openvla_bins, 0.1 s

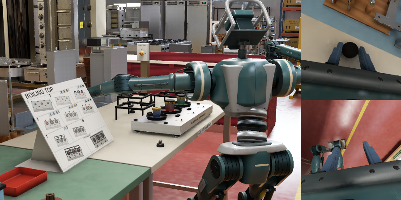R 672 -93 2423, 1 98 18, 97 -5 25, 58. L -491 117 2191, -71 66 25, 18 -18 97, 40. Base. Camera 1362, 0 -98 -18

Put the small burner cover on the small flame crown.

128 128 128 128 128 128 135 129 118 126 121 134 126 1 128 128 128
